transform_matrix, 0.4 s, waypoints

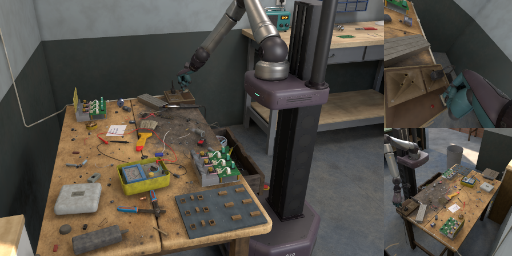R 326 -483 48, 1 0 -100, 64 -77 1, 0, tips 21 44 81, 18 45 123, 6 44 74, -10 40 66, -22 39 59. Base. Camera 722 1245 714, -22 -86 -46, -97 25 -1
matrix: 0.765 0.644 0.007 0.326 0.644 -0.765 -0.003 -0.483 0.004 0.007 -1.000 0.048; gripper: 0.000; thumb: 0.021 0.044 0.081; index: 0.018 0.045 0.123; middle: 0.006 0.044 0.074; ring: -0.010 0.040 0.066; little: -0.022 0.039 0.059
base: 0.000 0.000 0.000

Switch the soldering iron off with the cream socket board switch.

matrix: 0.765 0.644 0.002 0.324 0.644 -0.765 0.008 -0.481 0.007 -0.004 -1.000 0.066; index: 0.017 0.052 0.126; middle: 0.006 0.044 0.075
